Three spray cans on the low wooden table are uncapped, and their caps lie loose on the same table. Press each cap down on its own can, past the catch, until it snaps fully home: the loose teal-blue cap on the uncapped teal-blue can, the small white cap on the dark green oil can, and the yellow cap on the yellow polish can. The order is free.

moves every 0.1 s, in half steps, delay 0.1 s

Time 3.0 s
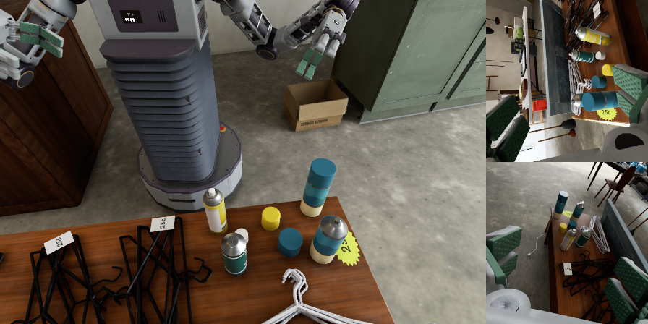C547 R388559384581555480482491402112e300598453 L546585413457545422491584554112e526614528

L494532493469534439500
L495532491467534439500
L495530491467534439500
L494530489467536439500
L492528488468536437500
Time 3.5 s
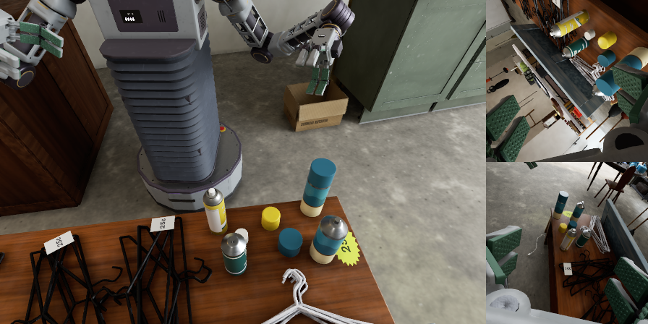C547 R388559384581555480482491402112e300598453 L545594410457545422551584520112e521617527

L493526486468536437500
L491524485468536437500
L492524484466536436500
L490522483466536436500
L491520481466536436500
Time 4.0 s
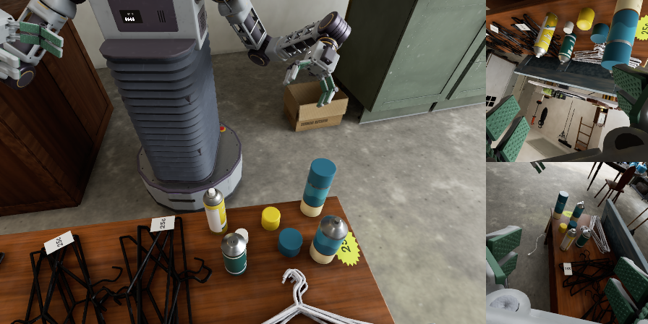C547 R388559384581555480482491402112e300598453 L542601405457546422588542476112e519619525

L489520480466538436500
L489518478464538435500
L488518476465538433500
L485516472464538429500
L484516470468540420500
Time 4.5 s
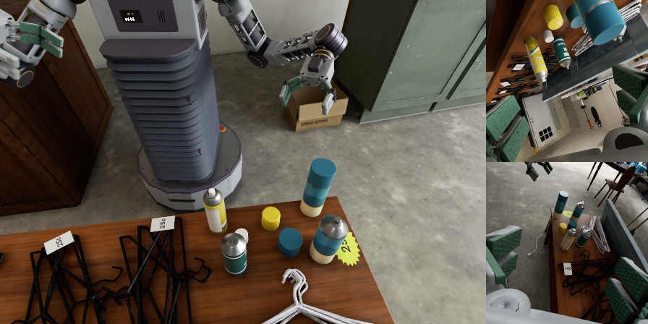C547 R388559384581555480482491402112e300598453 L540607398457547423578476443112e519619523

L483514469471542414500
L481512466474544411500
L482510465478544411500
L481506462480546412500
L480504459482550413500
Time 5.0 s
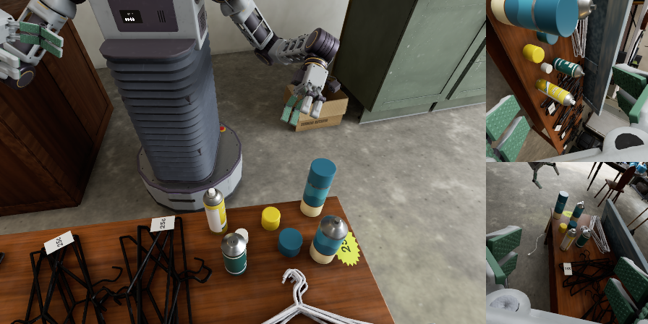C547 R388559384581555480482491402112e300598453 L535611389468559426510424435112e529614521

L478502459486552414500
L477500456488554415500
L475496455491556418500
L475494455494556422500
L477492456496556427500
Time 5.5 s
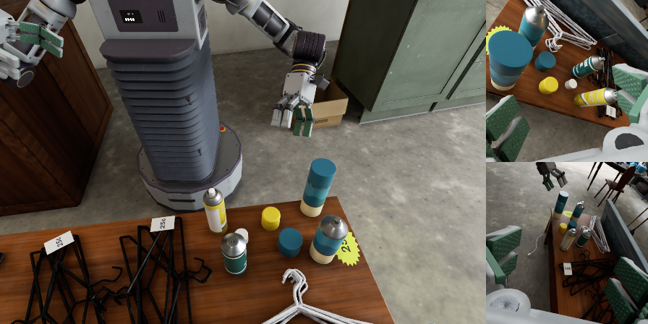C547 R388559384581555480482491402112e300598453 L530612376482571432428444460112e549600511

L477492456497552434500e565430432
L477490456501544446500e545450423
L477488456506534455500e536452418
L480486459506524464500
L483488469507512479500
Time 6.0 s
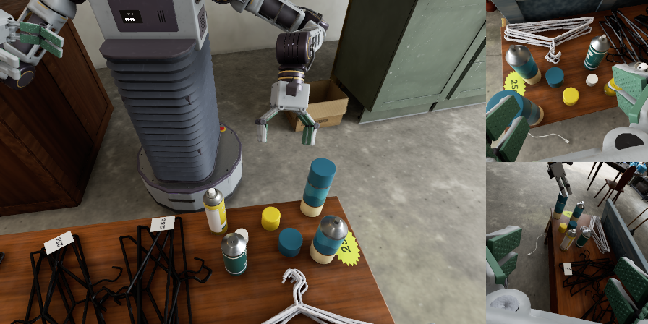C547 R388559384581555480482491402112e300598453 L524610364494579439401486492112e562584492

L486490477506502492500
L489488480504498495500
L491488481504496495500
L491490481503496497500e502482458
L491490479503496497500e494500456
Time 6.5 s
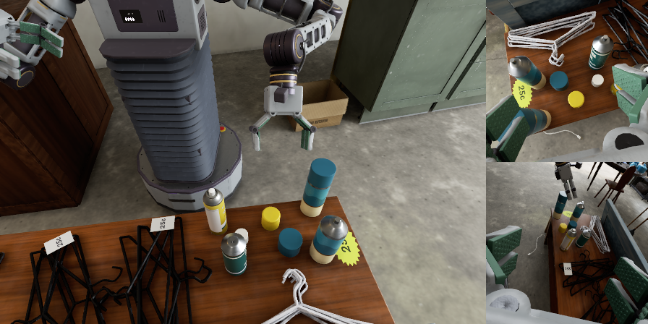C547 R388559384581555480482491402112e300598453 L522608358500582443401494491112e566574481

L491490481506496496500e488516456
L491488479504496495500e482526456
L487488475505496493500e472542447
L484486470507496494500e462552439
L484484472507496494500e462544441
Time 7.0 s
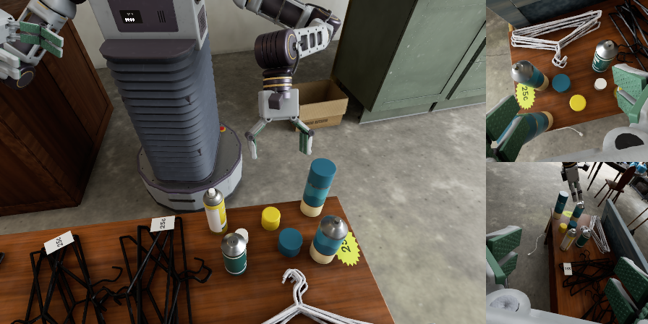C547 R388559384581555480482491402112e300598453 L519606351506585448401499487112e560581468

L491490485e476526464
L497494497
hold
hold
hold
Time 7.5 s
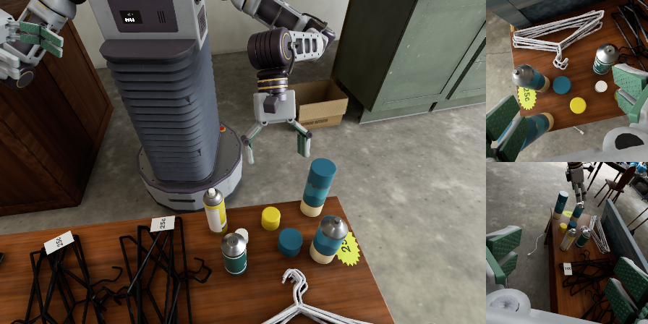C547 R388559384581555480482491402112e300598453 L518605349507586449401500486112e558584464

hold
L498496506
L498494506
hold
hold
hold
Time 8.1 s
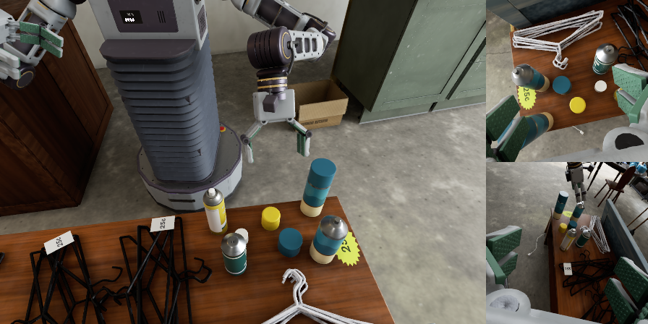C547 R388559384581555480482491402112e300598453 L518605349507586449401500486112e558584464

L499514502500500500492
L499534502500500500483
L499562502
L501580503500500500488
L501596503
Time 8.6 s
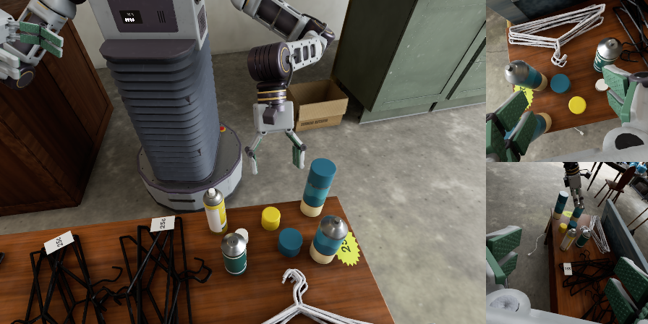C547 R388559384581555480482491402112e300598453 L518617349507586449401500486087e558586467

L501600503498500499491e486532518
L500602504e482536517
L501600503e481536514
L501598503
L501590503
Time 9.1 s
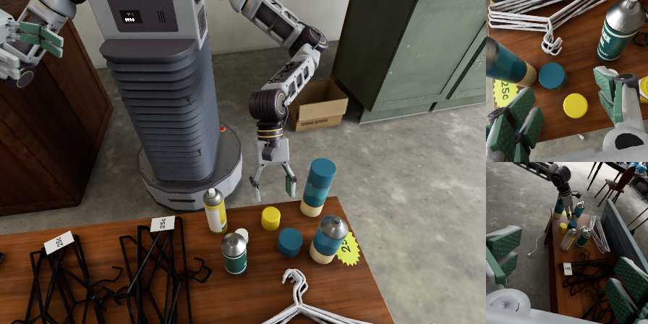C547 R388559384581555480482491402112e300598453 L518644349508586449401501486078e554594471

L501570503
L501546503
L498522504
hold
L499496502
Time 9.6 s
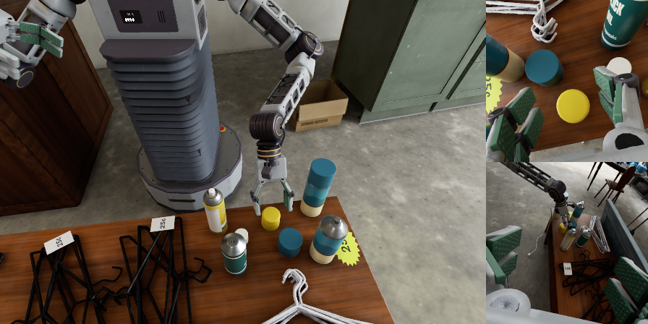C547 R388559384581555480482491402112e300598453 L518656350508586449401501486078e552598472

hold
hold
hold
L500494500
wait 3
L499512502
L501530503
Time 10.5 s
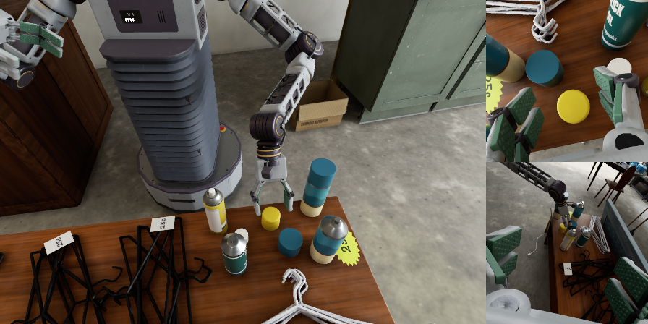C547 R388559384581555480482491402112e300598453 L518656349508586449401501486078e552598472

L500548504
L499556502e478528502
L497550501
L499534502
L501516503
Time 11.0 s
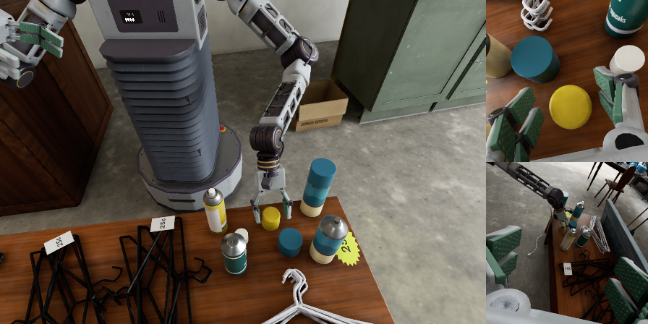C547 R388559384581555480482491402112e300598453 L518669349508586449401501486078e548603473

L499504502
hold
L499496502500500500477
L499496502
hold
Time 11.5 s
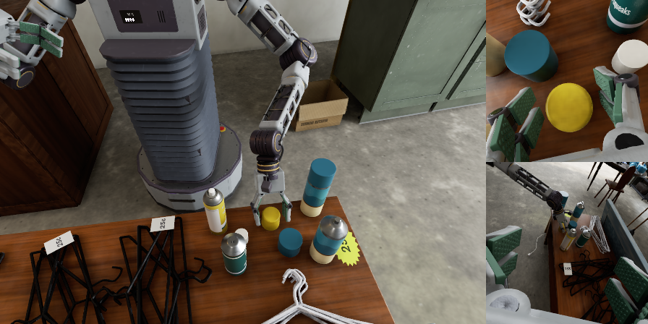C547 R388559384581555480482491402112e300598453 L518670350508586449401501486075e548603473

hold
hold
hold
L499478502
L497456501
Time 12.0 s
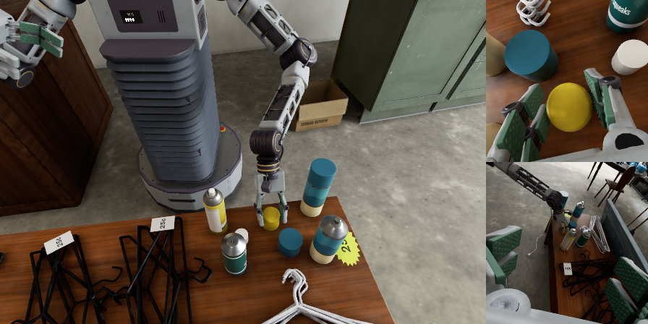C547 R388559384581555480482491402112e300598453 L518670350508586449401501486057e548602473

L493426501
L487406501
L477392499500502500500e512480486
L468390498e506486481
L458392498500502500500e499490471
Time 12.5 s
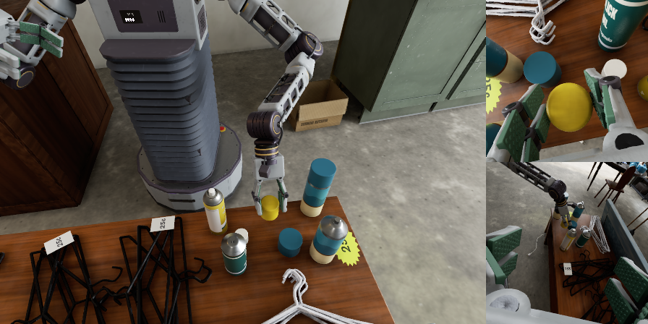C547 R388559384581555480482491402112e300598453 L515649349507586449401501487057e552597471

L450396496500502500500e491494464
L439402496e482502456
L431408495500502500500e474508448
L420418495
L414428495500502500500
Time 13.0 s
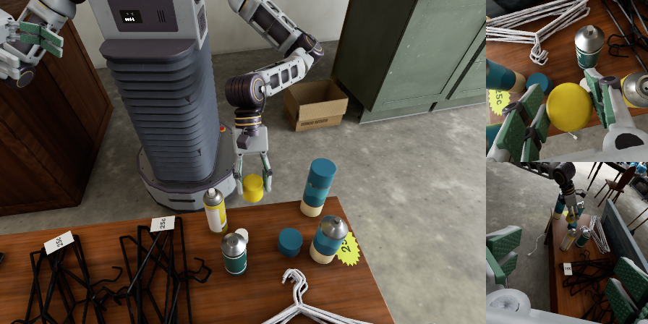C547 R388559384581555480482491402112e300598453 L500624348507585449401501489057e548597460

L407440494
L410456493499502502500
L426480495
L450500496500502500500
L477506499
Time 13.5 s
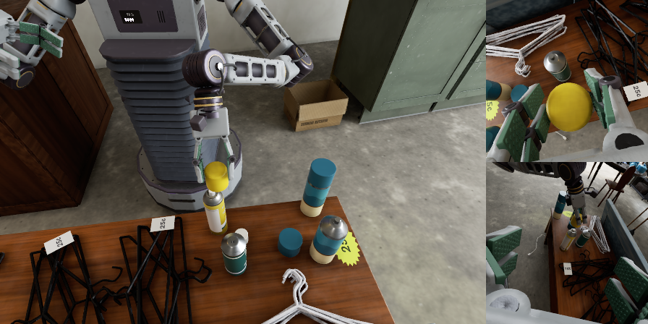C547 R388559384581555480482491402112e300598453 L479614346506585448401501490057e537600447

L493502501
hold
hold
hold
hold
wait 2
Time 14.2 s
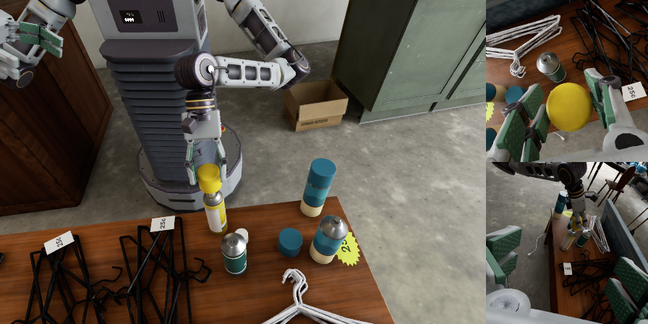C547 R388559384581555480482491402112e300598453 L477615346506586448400501491057e537600447

L501498503
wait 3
L497510501e492510503
L497526503
L497540503
L499544502
L499538502
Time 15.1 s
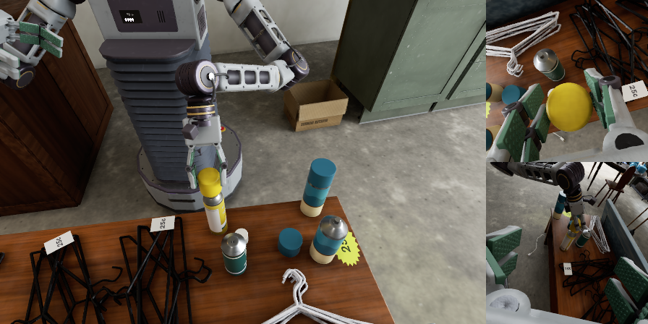C547 R388559384581555480482491402112e300598453 L477621346506586449400501491057e536602449

L501528503
L501518503
L501516503
L499508502
hold
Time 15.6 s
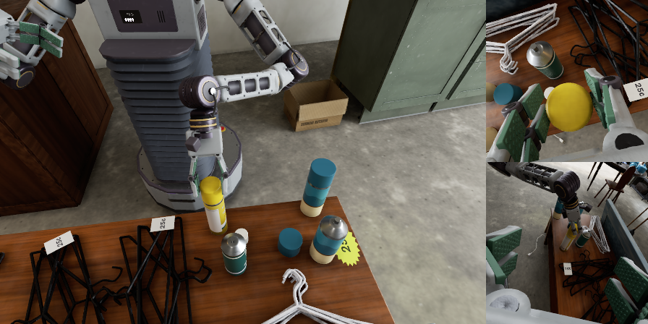C547 R388559384581555480482491402112e300598453 L477628346506585448400501490058e537603451

hold
L499502502502500501515
hold
hold
hold
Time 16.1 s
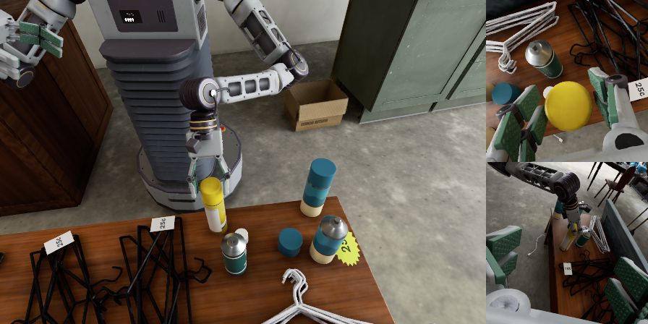C547 R388559384581555480482491402112e300598453 L477629346505586449400501490073e536603451

hold
hold
L501478503
L500446500
L499436497e492492477
L500456496
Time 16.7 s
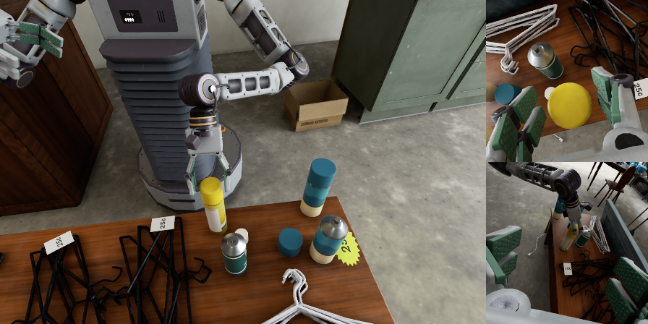C547 R388559384581555480482491402112e300598453 L477622346505586449400500491073e536602448

L502480496
hold
hold
L499498502500500500460
L499496502500500500460
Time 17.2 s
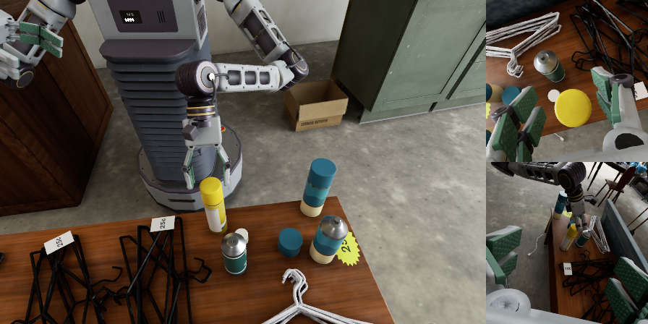C547 R388559384581555480482491402112e300598453 L477618345505586449400500490073e536602447

L499496502500500500460
L499496502498500499460
L499498502498500499460
L499498502500500500478
hold
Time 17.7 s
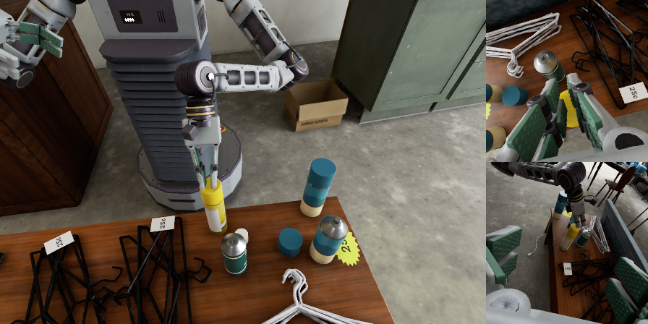C547 R388559384581555480482491402112e300598453 L477618345506586448400501490000e536602447

hold
L501498503
L501506503
L501516503
L499522502
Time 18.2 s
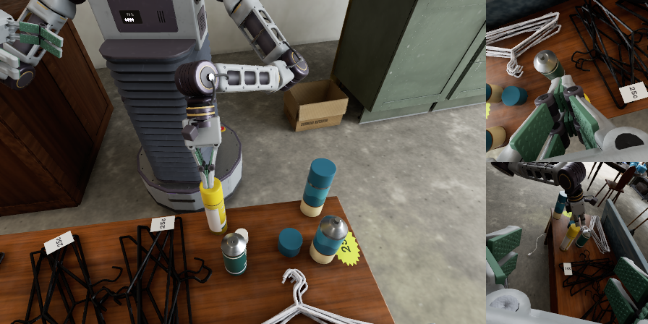C547 R388559384581555480482491402112e300598453 L477619345505586449400501490000e536602448

L499524502
L500530504
L500540504
L501548503
L500556504
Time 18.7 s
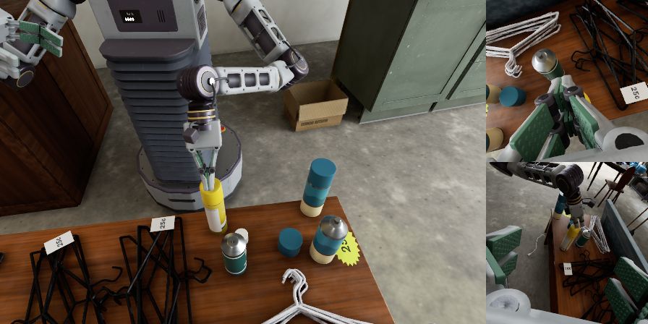C547 R388559385581555480482491402112e300598453 L477621345505585447400500490000e536602449

L500558504
hold
hold
L500540504
L500520504
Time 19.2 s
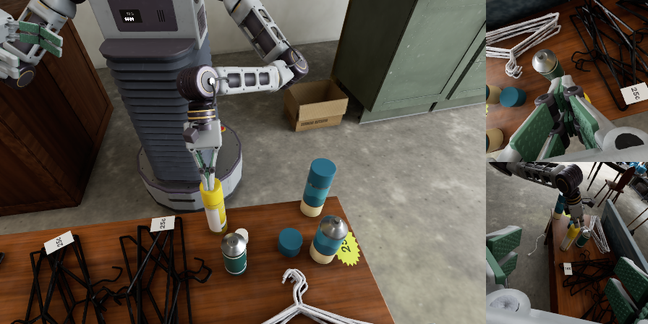C547 R388559385581555480482491402112e300598453 L477621345505585447400500490000e536602449

L501488503
L507454499502504501510e499490487
L532428485498514499507e513476490
L557430472498526499527e529464497
L573470461498532499500e537466509
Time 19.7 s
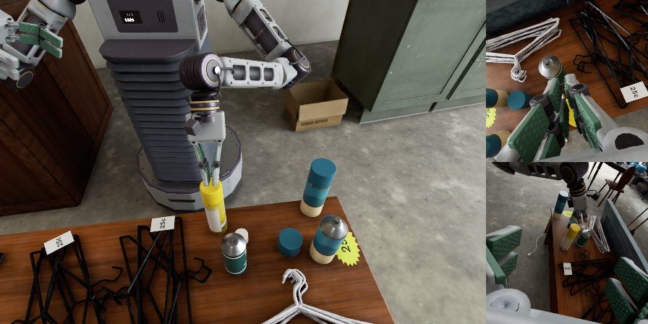C547 R388559384581555480482491402112e300598453 L482611342501585448400501500016e539597447

L571512460499534502524e533480520
L551558471499534502500e523496529
L528582485498532499518e514508530
L510578498498526499500
L502560501498520499500
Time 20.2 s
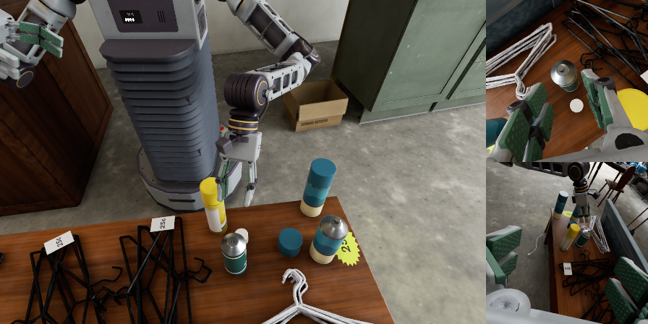C547 R388559384581555480482491402112e300598453 L494624335485585450404500528054e545596453

L500546500498516499500
L497546501498516499500e520472499
L499550502500514500500e533448494
L504556502500510500500e532444490
L501560503499508502500e522454488
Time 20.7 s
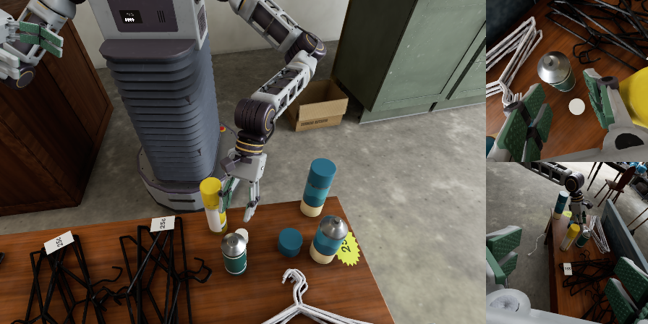C547 R388559384581555480482491402112e300598453 L494638335479585452409501541054e551588454

L501566503e513464484
L501574503500502500500e500484485
L500580504e490504487
L498564504e488510488
L499540502e490508492
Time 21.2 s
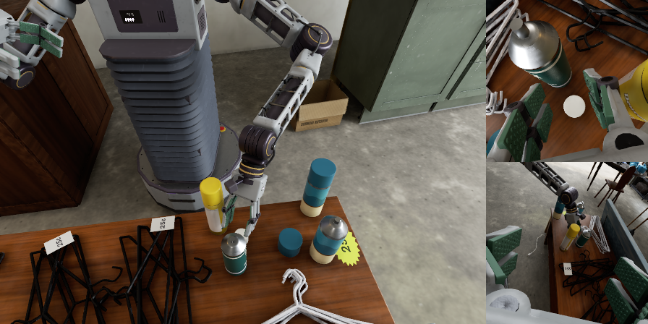C547 R388559384581555480482491402112e300598453 L494657335478585452410500543054e551585451

hold
L498502504
hold
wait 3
L497496501
hold
